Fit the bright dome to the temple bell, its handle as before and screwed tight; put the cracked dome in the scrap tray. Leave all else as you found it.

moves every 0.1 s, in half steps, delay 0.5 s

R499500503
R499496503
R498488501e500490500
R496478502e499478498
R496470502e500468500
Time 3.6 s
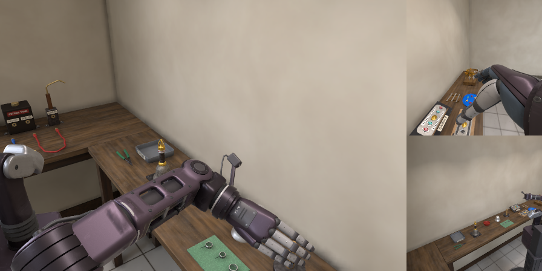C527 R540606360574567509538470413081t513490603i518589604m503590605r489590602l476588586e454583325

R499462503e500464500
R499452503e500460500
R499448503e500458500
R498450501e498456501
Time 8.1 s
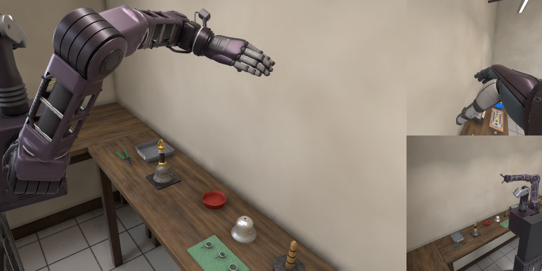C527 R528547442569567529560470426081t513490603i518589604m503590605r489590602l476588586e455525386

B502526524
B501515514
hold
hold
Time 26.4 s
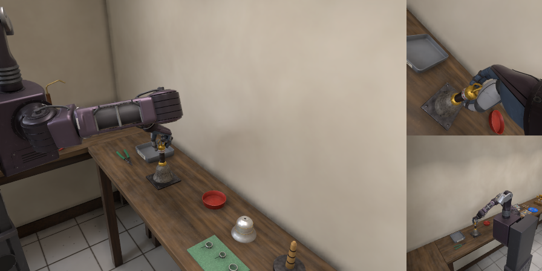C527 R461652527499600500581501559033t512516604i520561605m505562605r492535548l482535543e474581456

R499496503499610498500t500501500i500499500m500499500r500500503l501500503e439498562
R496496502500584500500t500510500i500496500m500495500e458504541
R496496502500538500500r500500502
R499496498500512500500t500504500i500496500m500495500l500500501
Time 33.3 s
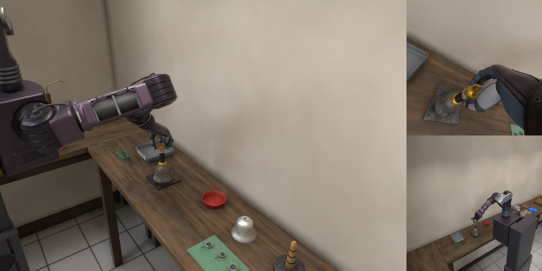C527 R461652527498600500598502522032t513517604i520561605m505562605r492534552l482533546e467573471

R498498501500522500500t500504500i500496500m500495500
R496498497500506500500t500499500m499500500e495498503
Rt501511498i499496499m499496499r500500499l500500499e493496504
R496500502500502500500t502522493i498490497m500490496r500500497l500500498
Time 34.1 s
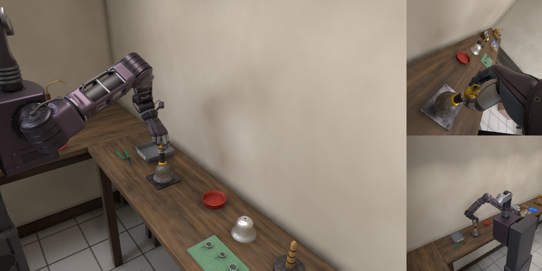C527 R461652527500600500562500421026t513519604i520557605m505557605r492534556l482533550e448566493

R496498497500390500500r500500498l500500498e553490440
R499500498500390500500t501527490r500500498l500500498e567508424
R499500498500388500500e571520413
R497500499501388502500r500501498l500501498e576540397
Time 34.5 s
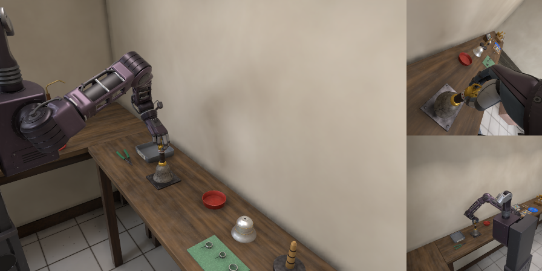C527 R461652527500600500572500431021t514522604i520556605m505556605r492534553l483533548e448565492

R496500500501390502500e577562381
R499500498500390500500e565572376
R501500497502390499500e541554394
R500500500502400499500t500527490r499501499l500501499e521528429
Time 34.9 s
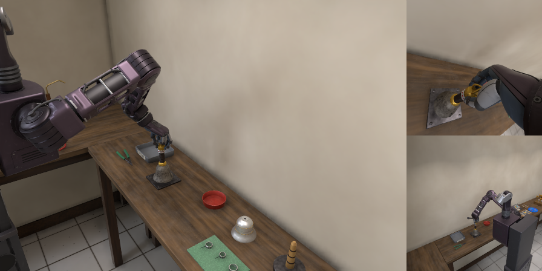C527 R461652527500600500600500506021t514522604i520556605m504556604r492533550l482533545e458562480

R497502499500406500500t500525490i498486496m501487495
R500500500501432502500t500513496i499493498m501494498
R504498503503470501500t501500500i500501500m499500500r501499501l500499501e496482500
R498502501500514500500t501498500i500503500m499502500e508532485
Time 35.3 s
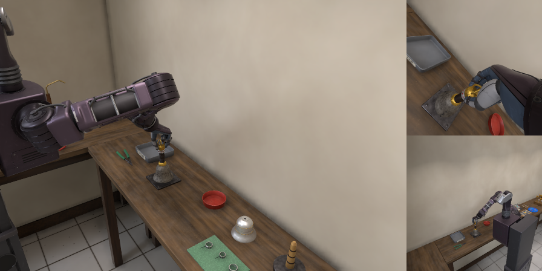C527 R460652527500600499562501578021t514523604i520556605m504556604r492534548l482534544e473573456

R497502499498560501500t500497500i500504500m499504500e514564479
R502498499500588500500t500497500i500504500m500504500
R501496502502602499500t500497500i500502500
R497498504502608499500m500500499e487510569
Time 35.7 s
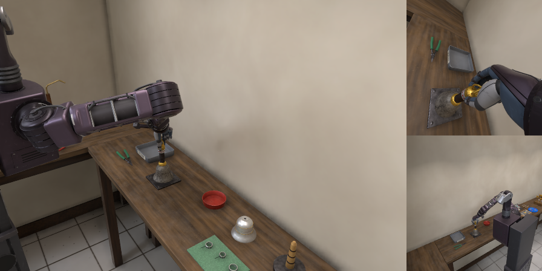C527 R461651527500600500501500600021t513522604i521556605m505556605r491535547l482535543e475572448

R495500503500612500500t500498500m501500500r499500503l500500501e474474596
R496500502497612499500t499499500i500501500e457444611
R498498501497612499500m501501501r500499503l501499504e439434615
R498498501499610498500r500501503l500500503e427436608
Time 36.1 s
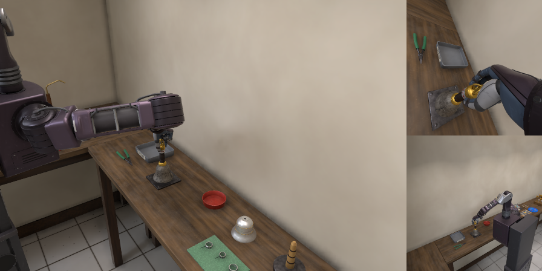C527 R461652526500600499535501594029t514519604i521560605m504560605r493534548l482534544e476581447

R499498498499610498500i499501500r500500503l500500502e423448597
R499498498499612498500r500501503l500500501e422464586
R498496501499612498500r500500502l500500501e428480572
R498496501500598500500t500504500i500492500m500495500l501500502e439492557
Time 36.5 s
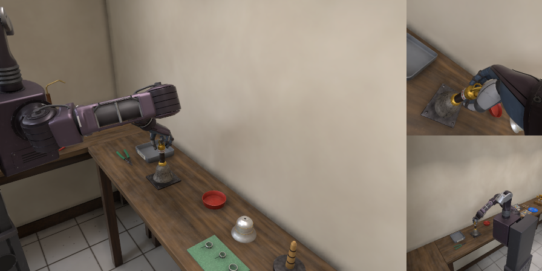C527 R461652527499600500592501539032t513517604i521561605m504561605r492534551l482534545e471578465

R496496502500556500500i500491500
R498496501500520500500t500504500i500496500m500495500
Rt500499500i500502500m500495500
Rt501507499i499496499m500497499
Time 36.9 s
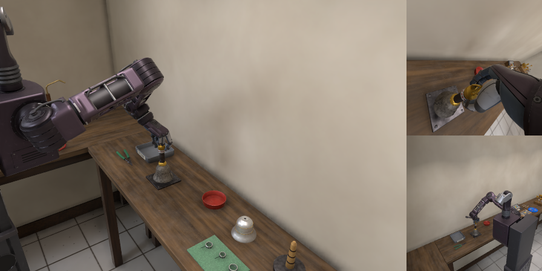C527 R461652527500600501591500459033t513517604i520562605m505562605r492534554l482533548e456567485

Rt502518495i499490497m500493496r500500498l500500498
Rt501516496i499491498m500494497
R497500499500486500500t501515496r500500497l500500498
R497500499500446500500t502518495i499490497m500492497l500500498
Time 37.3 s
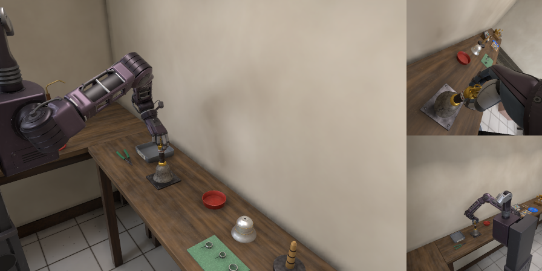C527 R461651527500600500563500422025t513519604i520557606m505557605r492534555l483533549e448566492

R498498501500408500500r500500498e513468473
R497498499500392500500t501520494i498488497m500490497r500500498l500500498e534478456
R497500499500390500500t501523492i498487496m500489496r500500498e555496439
R497500499500390500500t502526490i498485495m500488495r500500498l500501498e569514423
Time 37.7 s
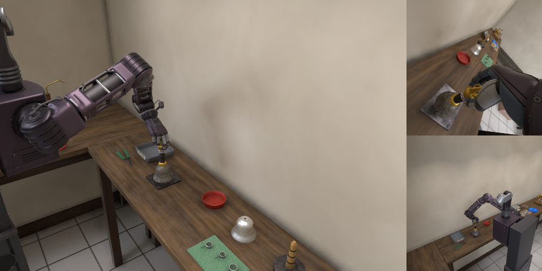C527 R461651527500600500563500422022t513521604i520556605m505556605r492534554l482533548e448566492

R498500501500390500500t502527489i498484495m500487494r500500498e569518414
R498500501500390500500r500501498l500501498e571534400
R496500500501390502500e572558384
R497500499501390502500r499501499l500501499e561568380
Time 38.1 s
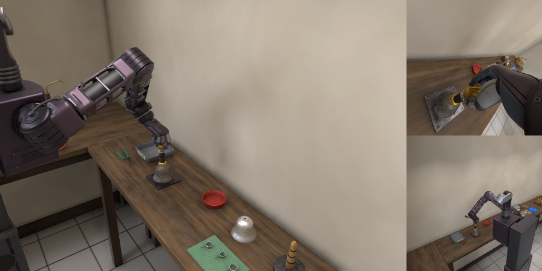C527 R461651527500600500595500469021t513521604i520556605m505555605r492534551l482533546e452562487

R499500498500392500500e540554397
R500502500500400500500
R498502501501408502500t502523492i497487496m499489496r500501499
R499500503501438502500t500510498i499494499m500495499
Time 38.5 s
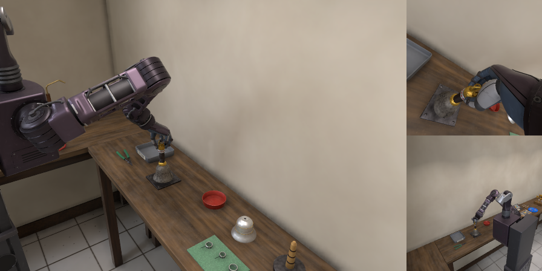C527 R461651527500600499587500549021t514522604i521555605m505555605r492534549l482534544e466566469

R501500502502478499500t500499500i500501500m500501500r500499500e497490504
R497502499500528500500t500497500i501503500m501503500r500499501e515548477
R499502498498572501500t500496500i500505500m500505500e519574479
R503500501500600500500t500496500i500506500m500506500r500500502l500499501
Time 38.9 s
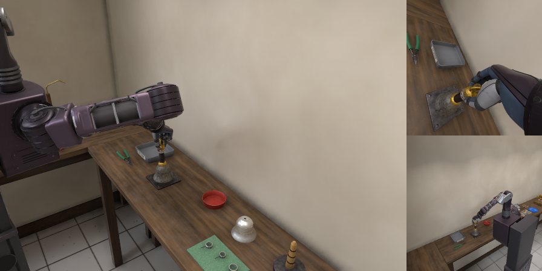C527 R461651527500600499526501597021t514522604i521555605m505555605r491535548l482535543e475575449

R499496503501608497500i499504500m500505500r500499505l501498503
R497498504501610497500t499499500m500502500l501498505e480496581
R497500504500612500500l500500503e464456603
R499498503499612498500m500499500r500500502l500500502e445436614
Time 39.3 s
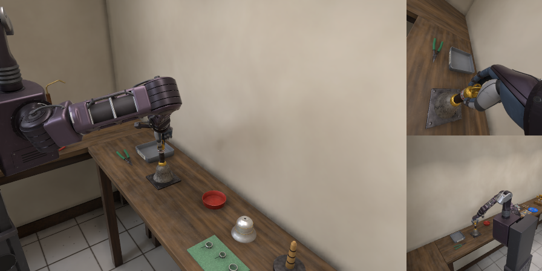C527 R460652527500600500506500600025t513519604i521557606m505557605r492535548l482535543e475573448

R498496501498612496500r500500502l500500501e431434613
R499496498498612496500l500500501e420440605
R499496498499612498500r500500502l500500501e415452594
R500496500499612498500l500500501e425476578
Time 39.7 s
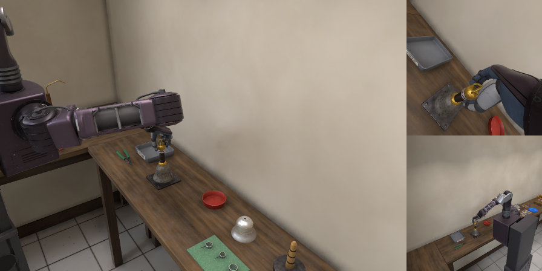C527 R461652527499600500574501567034t513516604i521562606m505563605r492534552l482533546e474581456

R499496503499612498500t500501500i500498500m500499500l500499502e439498562
R497496504500584500500t500510500i500494500m500495500e460506540
R496498502500538500500i500494500
R499498498499512498500t500504500i500494500m500495500
